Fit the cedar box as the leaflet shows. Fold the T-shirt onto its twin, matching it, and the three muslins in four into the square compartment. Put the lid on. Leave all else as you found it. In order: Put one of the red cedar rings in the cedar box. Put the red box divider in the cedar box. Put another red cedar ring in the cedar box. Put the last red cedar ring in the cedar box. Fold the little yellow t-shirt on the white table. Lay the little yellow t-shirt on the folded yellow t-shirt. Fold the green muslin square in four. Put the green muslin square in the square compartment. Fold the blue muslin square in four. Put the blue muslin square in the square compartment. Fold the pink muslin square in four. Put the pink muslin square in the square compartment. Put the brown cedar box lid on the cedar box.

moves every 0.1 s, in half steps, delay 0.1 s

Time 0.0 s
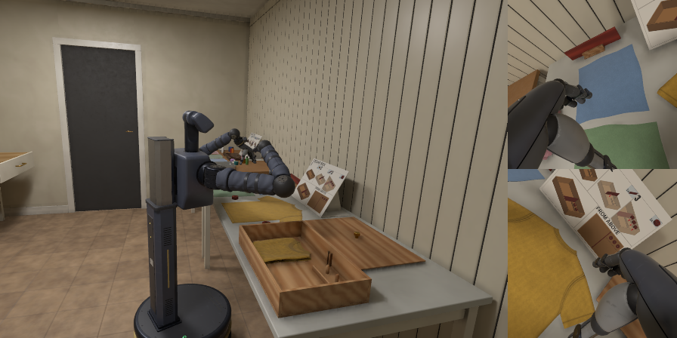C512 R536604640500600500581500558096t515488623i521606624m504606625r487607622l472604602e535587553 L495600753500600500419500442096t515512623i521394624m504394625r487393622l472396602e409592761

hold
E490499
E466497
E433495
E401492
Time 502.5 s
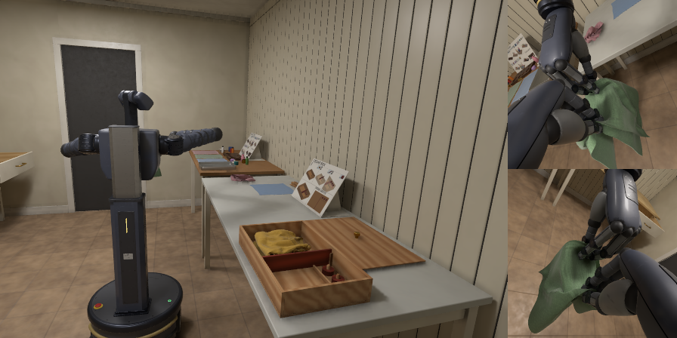C512 R329606765486599501401486503000t516544625i522555627m504551627r487547622l472549609e435554748 L310606757512599509420515442000t516456625i523445627m504448628r487453622l472452609e214584703

B490499543
R505500503 B492499535
B494499526
R505500503 B496499517
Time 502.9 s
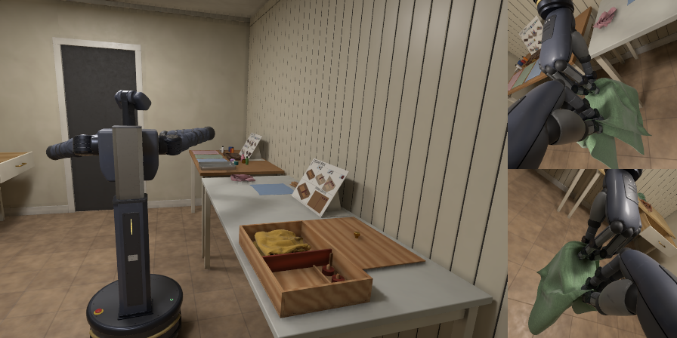C512 R317606759486599499401486490000t516544625i522555627m504551627r487547622l472549609e425554755 L299606749511599510428515433000t516455625i523445627m504448628r487453622l472452609e211584686

L498502502
B497499501
B492499500
B485499500
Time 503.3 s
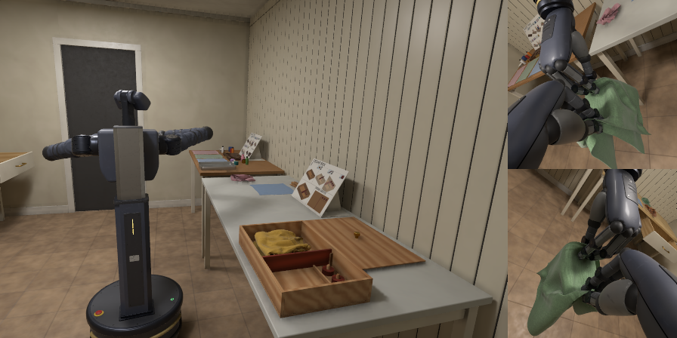C512 R315607758486599498402486488000t516544625i522555627m504551627r487547622l472549609e424554755 L297606747510599510429514431000t516455625i523445627m504448628r487453622l472452609e211584683

B478499498
B472500496
L498500498 B466500494
B461500495
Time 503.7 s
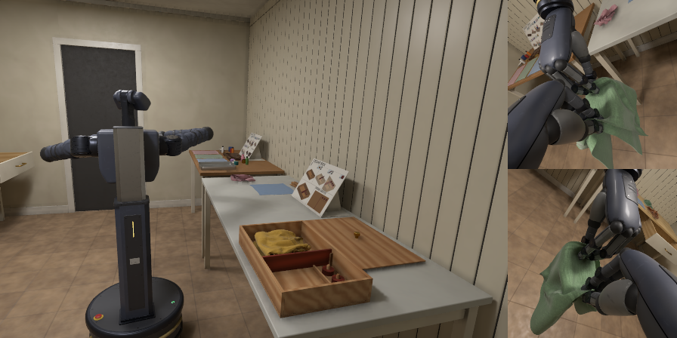C512 R318606747486599498402486488000t516544625i522555627m504551627r487547622l472549609e428554743 L301606736510599510429514431000t516455625i523445627m504448628r487453622l472451609e215584670

B456500496
B451500496
B446500496
B442501496
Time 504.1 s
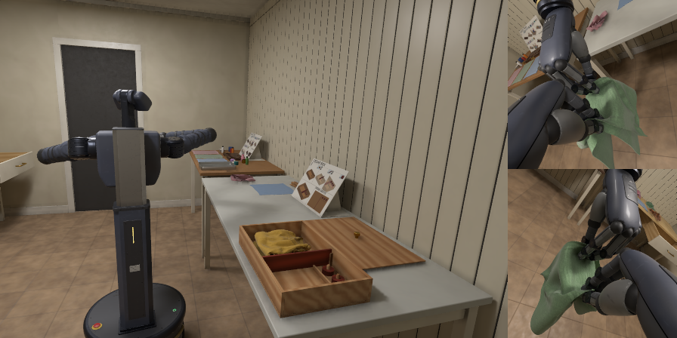C512 R325607732486599498402486488000t516544625i522555627m504551627r487547622l472549609e433554729 L307606721510599510429514431000t516455625i523445627m504448628r487453622l472452609e221584656

B438501496
B435501498
B433501499
B431501500
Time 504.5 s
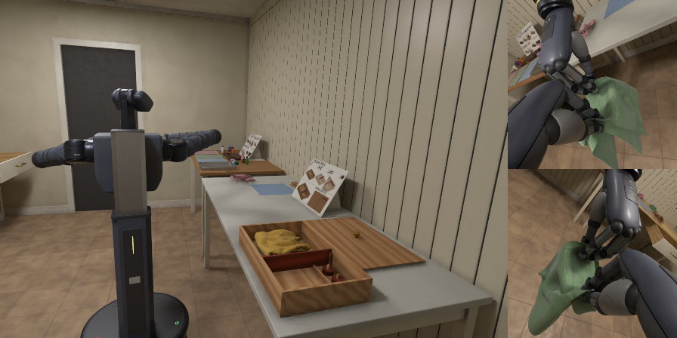C512 R337607703486599498402486488000t516544625i522555627m504551627r487547622l472549609e447554696 L319606692510599510429514431000t516455625i523445627m504448628r487453622l472452609e233584625

R502500502 B430501500
B429500501
B428500501
B428500500
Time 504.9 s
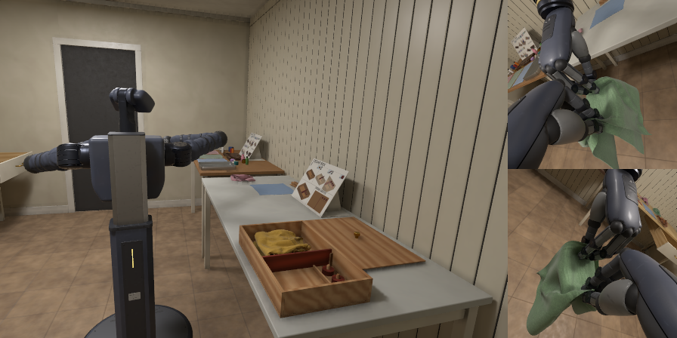C512 R348607673486599498402486488000t516544625i522555627m504551627r487547622l472549609e458554666 L330606662510599510429514431000t516455625i523445627m504448628r487453622l472452609e245584595

B430501499
B432500500
B434500502
B436500501
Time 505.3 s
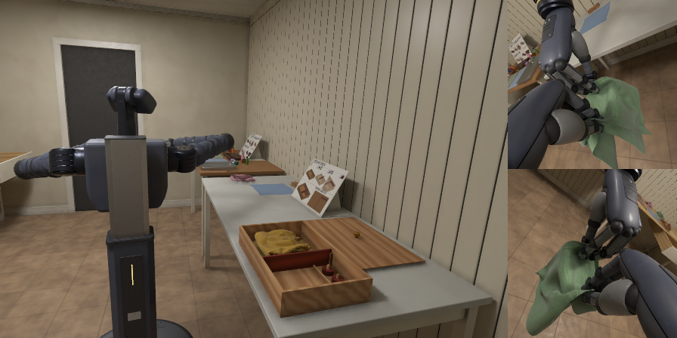C512 R359606644486599499402486488000t516544625i522555627m504551627r487547622l472549609e469554638 L341606633510599510429514431000t516455625i523445627m504448628r487453622l472452609e256584566

B439500500
B443500500
B447500500
B452500500
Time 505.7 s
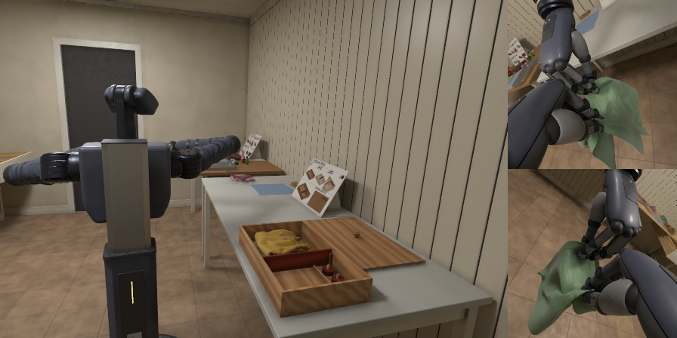C512 R368606622486599499402486488000t516544625i522555627m504551627r487547622l472549609e476554619 L350606611510599510429515431000t516455625i523445627m504448628r487453622l472452609e263584548

B457500500
B462500500
B468500500
B474500500
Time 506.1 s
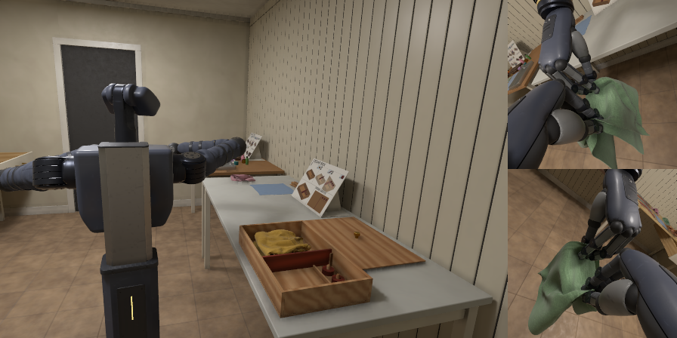C512 R375606603486599499402486488000t516544625i522555627m504551627r487547622l472549609e483554600 L357606593510599510429515431000t516455625i523445627m504448628r487453622l472452609e270584529

B480500500
B487500500
B494500500
B498500499
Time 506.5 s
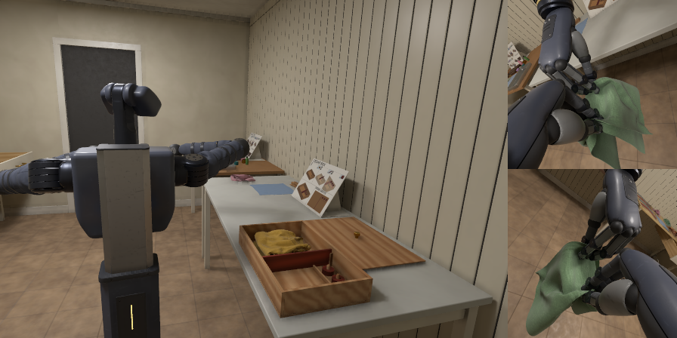C512 R378606595486599499402486489000t516544625i522555627m504551627r487547622l472549609e486554592 L360606584510599510429515431000t516455625i523445627m504448628r487453622l472452609e273584521

B499500495
B499500489
B498500483
B497500477
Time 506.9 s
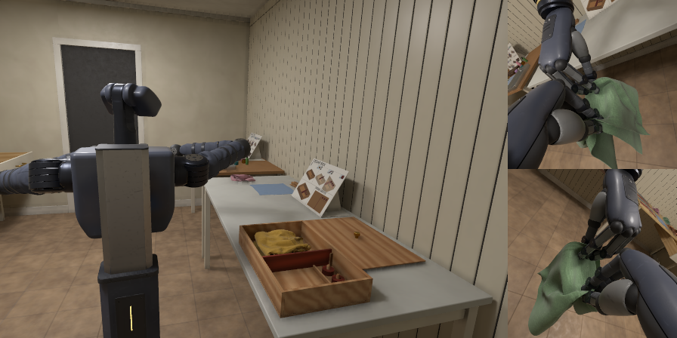C512 R380607595486599499402486490000t516544625i522555627m504551627r487547622l472549609e488554590 L362606584511599510428514432000t516455625i523445627m504448628r487453622l472452609e274584522

R505500503 B496500470
B495500465
L499502502 B494501460
B494501455
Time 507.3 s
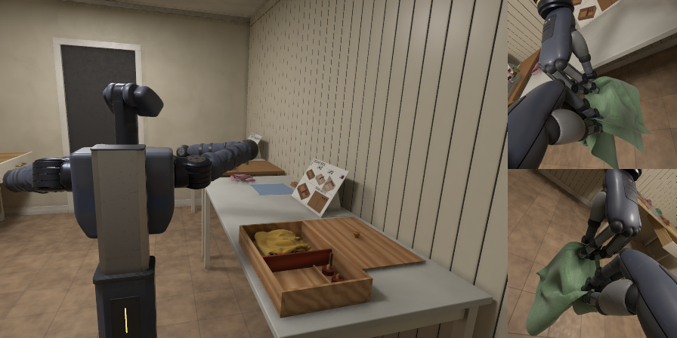C512 R392607595486599500401486500000t516544625i522555627m504551627r487547622l472549609e501554576 L373606586512599509421515440000t516455625i523445627m504448628r487453622l472452609e280584535

B494501449
R504500500 B493501445
B492501441
B491501437
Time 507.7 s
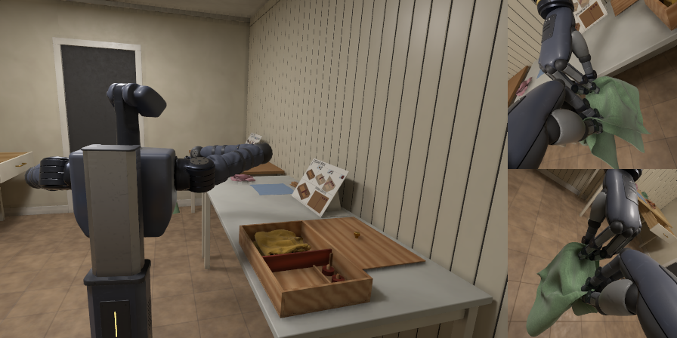C512 R412607592486599502402486516000t516544625i522555627m504551627r487547622l472549609e517554555 L391606586513599507413514454000t516455625i523445627m504448628r487453622l472452609e292584552

B491501433
B491501430
B490501427
Rt504537479 B490501424
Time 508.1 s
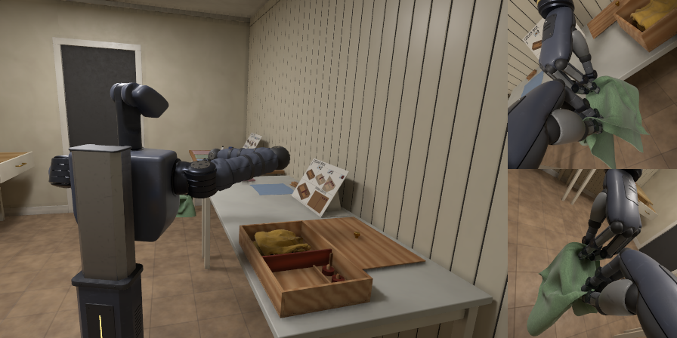C512 R435606583487599505408486537000t516544625i522555627m504550627r487547622l472549609e531554524 L414606582514599504405514473000t516455625i523445627m504448628r487453622l472452609e311584570

L497500500 B490501422
B489501420
B489501419
B489501418
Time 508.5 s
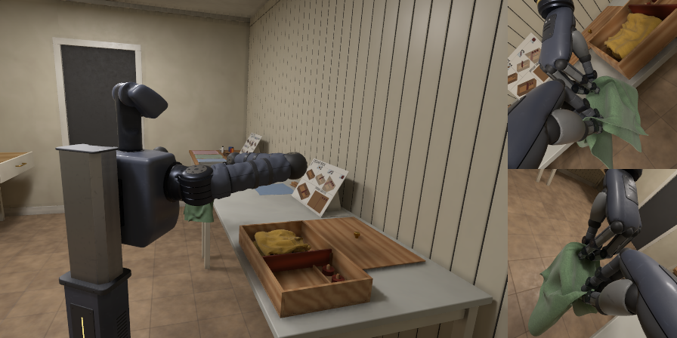C512 R457607569488599508418486555000t516544625i522555627m504550627r487547622l472549609e537554496 L436606573514599501401514494000t516455625i523445627m504448628r487453622l472451609e329584582

R503500500 B489501417
B489501416
B489501417
B489501418
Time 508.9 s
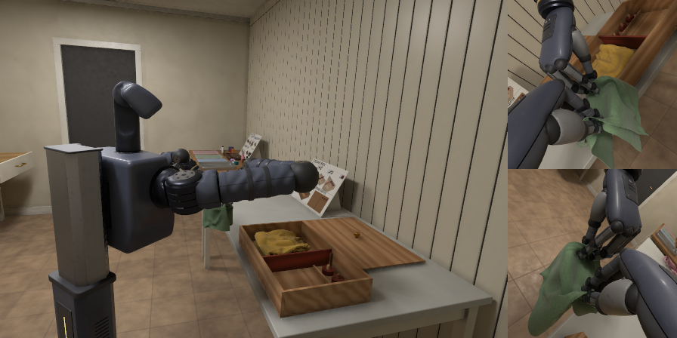C512 R481607544491599511437486577000t516544625i522555627m504550627r487547622l472549609e535554446 L462606554514599497404514523000t515455625i523445627m504448628r487453622l472451609e365584593

B490501419
B490501420
L499502504 B490501422
B490501425
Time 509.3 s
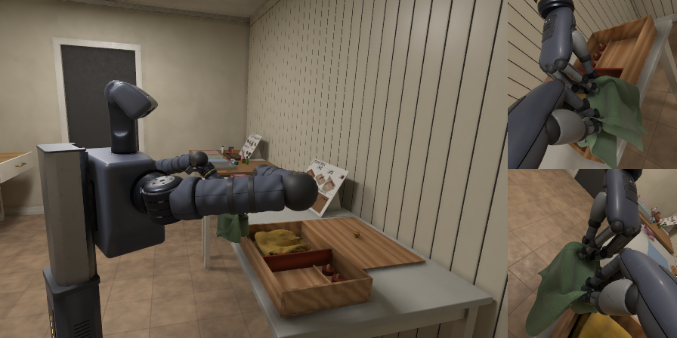C512 R493606521494599513456486588000t516544625i522555627m504550627r487547622l472549609e527554418 L477606534513599494411514543000t515455625i523445627m504448628r487453622l472452609e388584595

B490501428
B491501430
B492501434
R502500500 B492501438
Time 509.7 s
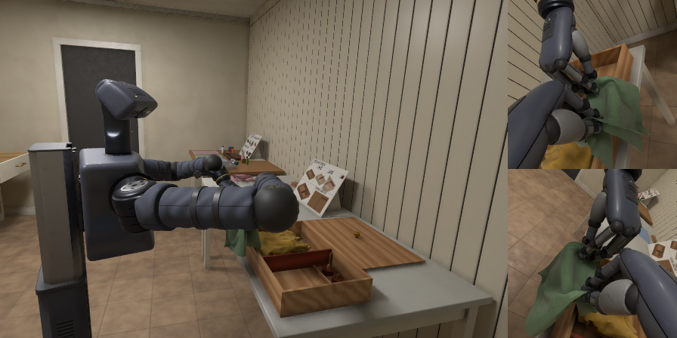C512 R500606495497599514477486596000t517544625i522555627m504550627r487547622l472549609e510554387 L488606512511599491423514562000t515455625i523445627m504447628r487453622l472452609e415584590

B492501442
B493501446
B494501451
B494501457
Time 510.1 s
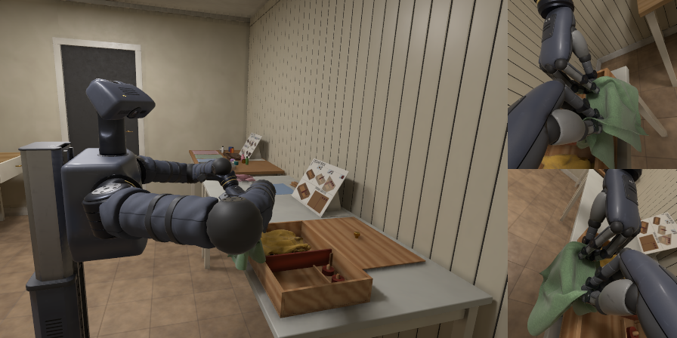C512 R502606473499599514495486599000t517544625i522555627m504550627r487547622l472549609e492554365 L492606492509599489436514575000t515455625i523445627m504447628r487453622l472451609e435584583

L502502506 B495501462
B496501467
B497501472
R503500501 B497501478
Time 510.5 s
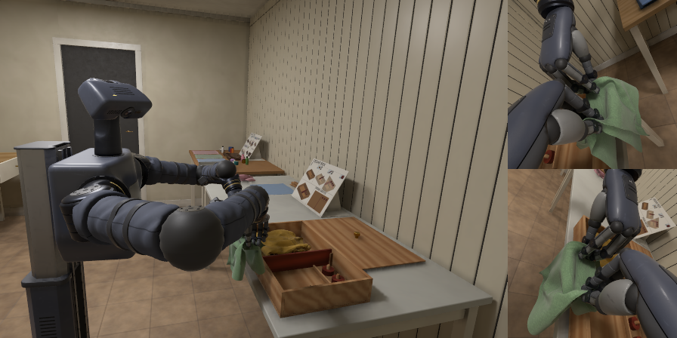C512 R501606458501599514508486599000t517544625i522555627m504550627r487547622l472549609e475554351 L494606477508599488446514583000t515455625i523445627m504447628r487453622l472452609e449584575

L502502506 B498501484
L501502506 B499501490
B500501495
hold
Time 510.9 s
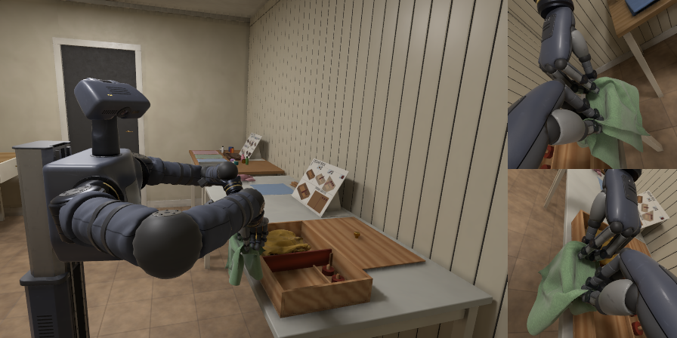C512 R500606453502599514512486598000t517544625i522555627m504550627r487547622l472549609e471554349 L493606473507599488450514585000t515455625i523445627m504447628r487453622l472451609e452584573

hold
hold
hold
R500500500500500500500 L500500500500500500500 B500500500
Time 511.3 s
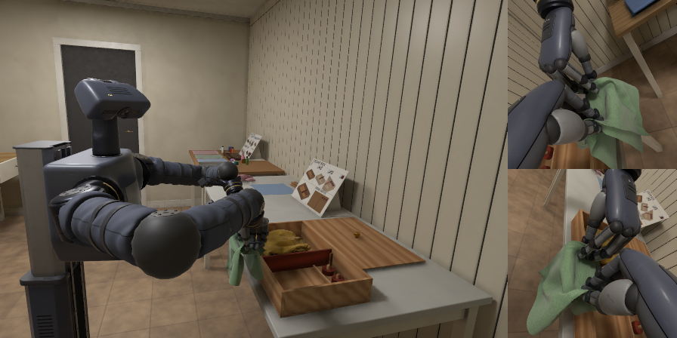C512 R500606453502599514512486598000t517544625i522555627m504550627r487547622l472549609e471554348 L494606473507599488450514585000t515455625i523445627m504447628r487453622l472452609e453584572

E514497
E541490
E575483
E603477
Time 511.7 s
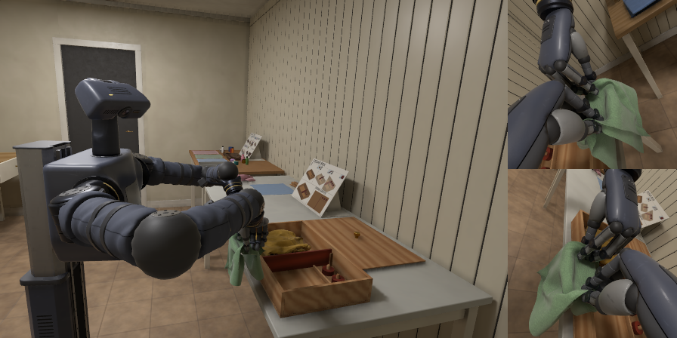C512 R500606453502599514512485598000t517544625i522555627m504549627r487547622l472549609e471554348 L493606473507599487450515586000t515455625i523445627m504447628r487453622l472452609e453584572

E617474
E613475
E591479
E556487
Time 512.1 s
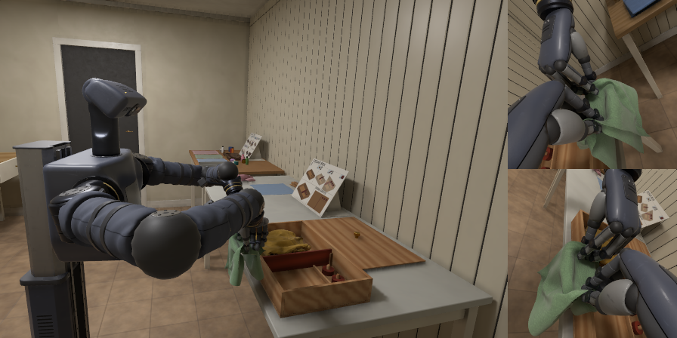C512 R500606453502599514512485598000t517544625i522555627m504549627r487547622l472549609e471554348 L493606473507599487450515586000t515455625i523445627m504447628r487453622l472451609e453584572

hold
hold
hold
hold
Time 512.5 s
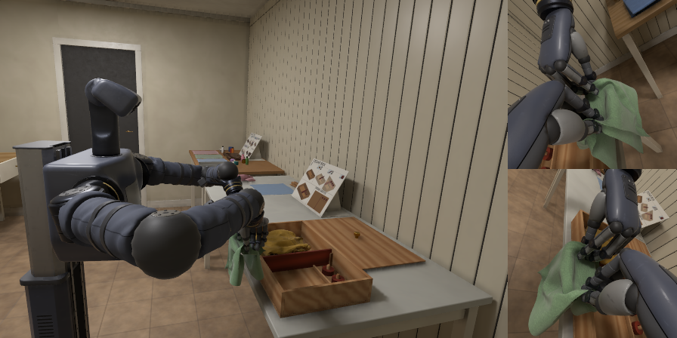C512 R500606453502599514512485598000t517544625i522555627m504549627r487547622l472549609e471554348 L493606473507599487450515586000t515455625i523445627m504447628r487453622l472451609e453584572

hold
hold
R491502495 L494504500
R481506494 L482508499
R471510491 L472512496
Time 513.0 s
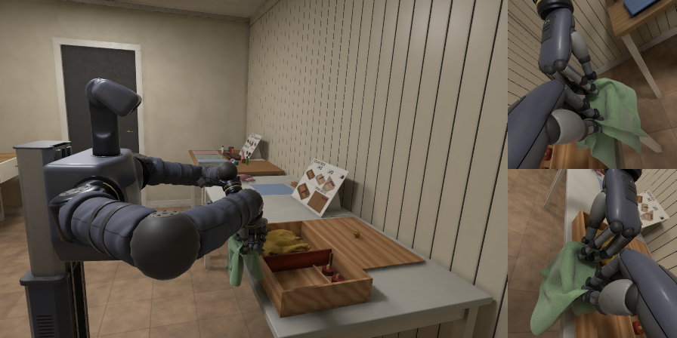C512 R499607453502599514512485598000t517544625i522555627m504549627r487547622l472549609e470554348 L492607472507599487450515586000t515455625i523445627m504447628r487453622l472451609e453584572

R464514487498502499500 L466516494
R462518487 L464522493
R466522488 L470528495502498501500
R480532492 L484534499
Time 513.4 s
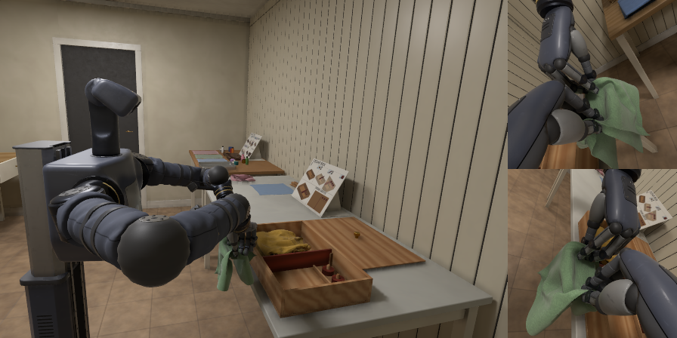C512 R491610451502599514513486598000t517544625i522555627m504549627r487547622l472549609e468555345 L485610471507599488450514585000t515455625i523445627m504447628r487453622l472452609e451586573

R495540496e502506501 L497542503
R512542502e509510505 L514542508501498498500
R525538506501502498500e512514508 L526536510501498496500
R538526507500502494500 L538526513502500494500
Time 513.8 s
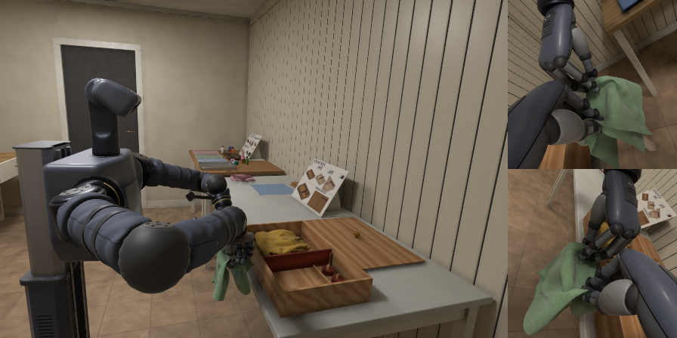C512 R492619451503599515513485598000t517544625i522555627m504549627r487547622l472549609e469558345 L486619471508599488450515585000t515455625i523445627m504447628r487453622l472452609e449591573

R545514509500500492500 L545514516504500493500
R549508511502500492500 L551506518504500493500
R551506511502500492500 L551506518502500492500
R551504511500500492500 L551506518503498490500
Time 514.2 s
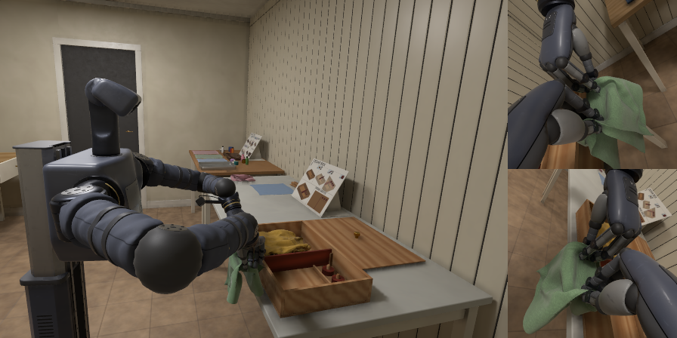C512 R501621453507598516512483598000t517544625i522555627m504550627r487547622l472549609e471559348 L495621474512599490451515586000t515455625i523445627m504447628r487453622l472452609e449591573

R551506511500502492500 L551504518503498490500
R553506512502502492500e516504517 L551504518503500490500
R553506512502502492500e516502522 L551506518503500490500
R551508511501500490500 L551510518502498492500
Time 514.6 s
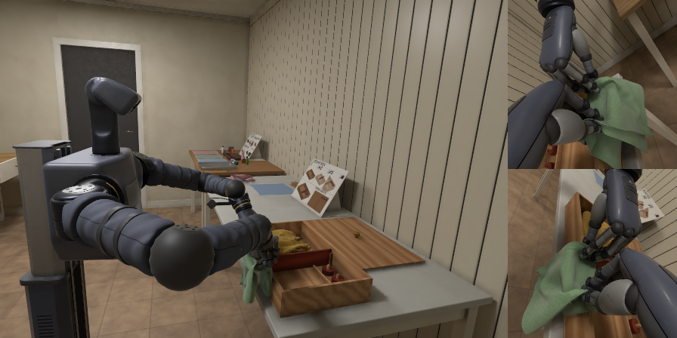C512 R512622457513598517511481598000t517544625i522555627m504549627r487547622l472549609e475561353 L506622477519598491452517586000t515455625i523445627m504447628r487453622l472452609e450590572

R551508511500500492500 L552510520504498493500
R553506512502502492500 L552506520505498491500e508490494
R551510511502502492500 L551508518503498490500
R552510509502500492500 L551510518502500492500
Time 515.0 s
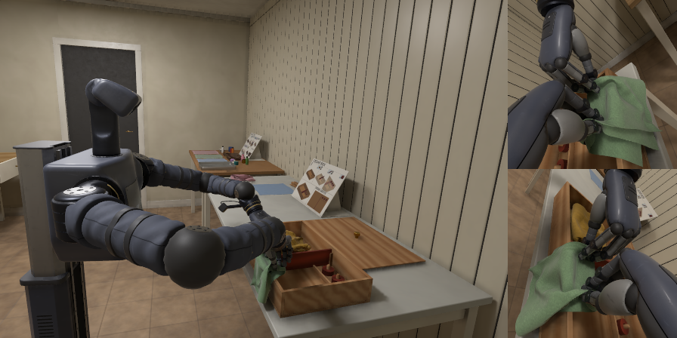C512 R523624460519596519510479597000t517544625i522555627m504549627r487547622l472549609e479563357 L517624480524597493452518586000t515455625i523445627m504447628r487453622l472452609e452590571

R551510511502500492500 L549512519504500493500
R551510511500502492500 L551510519502498492500
R549510511500502492500 L549510519502498492500
R539508508502500494500 L539510516504498493500
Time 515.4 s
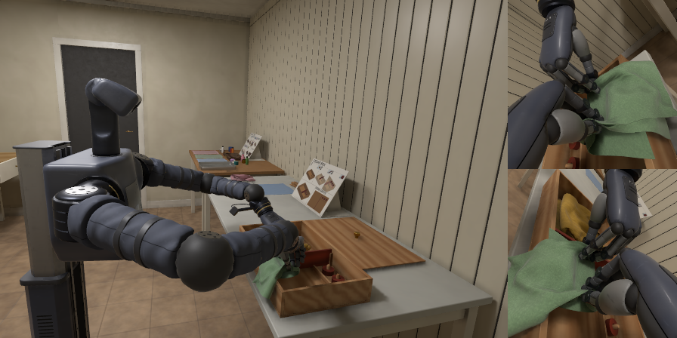C512 R535626463524595520509477597000t517544625i522555627m504549627r487547622l472549609e483569364 L529626483529595494454520586000t515455625i523445627m504447628r487453622l472451609e454591568

R528506504501500496500 L528508513
R515504498 L514504508
R507500498 L505502506501500498500
hold
